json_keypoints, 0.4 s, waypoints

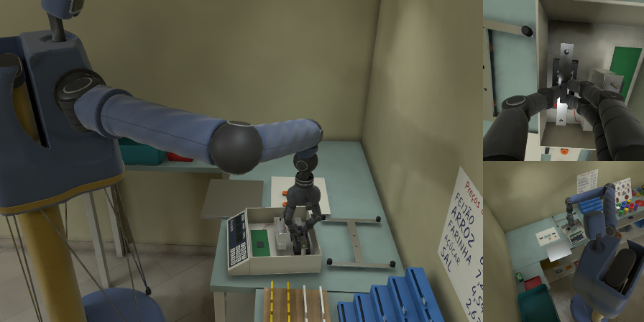R 655 -537 87, 0 0 -100, -91 41 0, 7, tips 0 -15 176, 15 15 178, -15 15 178. Base. Camera -78 -1553 1048, 39 78 -49, 89 -45 -1
{"arm": {"points": [654.5, -536.6, 207.1, 667.3, -542.2, 87.1, 642.8, -531.3, 87.0], "thumb": [0.0, -14.7, 176.0], "index": [15.2, 14.8, 178.3], "middle": [-15.2, 14.6, 177.9]}, "base": [0.0, 0.0, 0.000]}

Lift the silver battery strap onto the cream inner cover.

{"arm": {"points": [658.5, -533.2, 246.3, 668.4, -537.3, 126.3, 650.2, -529.1, 126.2], "thumb": [0.0, -2.7, 170.7], "index": [15.2, 3.0, 174.1], "middle": [-15.2, 4.0, 173.5]}}
